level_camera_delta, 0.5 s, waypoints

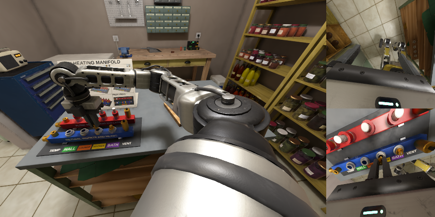R -286 329 316, 0 100 0, 100 0 0, 12. L -359 110 -195, 0 100 0, 47 0 88, 110. Base. Head -62 38. Camera 428, 0 62 78, 100 0 0

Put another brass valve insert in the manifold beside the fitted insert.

R501508501500500500496 L500500500 B500500500
